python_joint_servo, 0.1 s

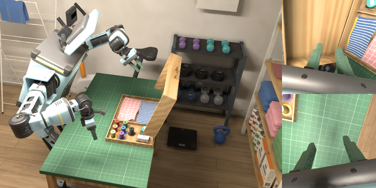R joints 111 87 -76 127 89 -89 15, 397 -407 192, 21 1 -98, 42 -91 8, 60. L joints 137 16 -84 97 -111 93 -11, 564 23 383, 70 1 -71, -71 0 -70, 30. Torso joints 427. Base. Camera 796 -1520 1280, -11 81 -57, 98 17 4
right.servo_j([1.936, 1.523, -1.321, 2.219, 1.555, -1.553, 0.255])
right.gripper.move(0.060)
left.servo_j([2.392, 0.286, -1.461, 1.693, -1.934, 1.623, -0.192])
left.gripper.move(0.030)
torso.move(0.427)
base.move(0.000, 0.000, 0.000)

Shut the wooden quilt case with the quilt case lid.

right.servo_j([1.917, 1.606, -1.324, 2.194, 1.556, -1.519, 0.155])
left.servo_j([2.450, 0.247, -1.453, 1.603, -1.997, 1.596, -0.242])
left.gripper.move(0.026)
torso.move(0.426)
